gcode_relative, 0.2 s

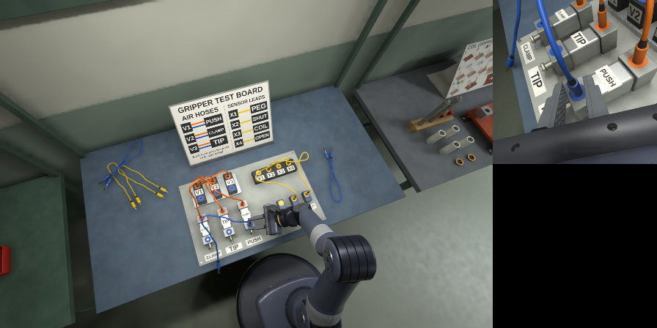R 430 94 73, 22 81 -55, 97 -26 0, 25. Base. Camera 298 201 1086, 35 -16 -92, -34 -94 3

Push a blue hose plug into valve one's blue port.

G91 G1 X-4.5 Y-16.2 Z13.7 A0.0 B0.0 C0.0 S25.2
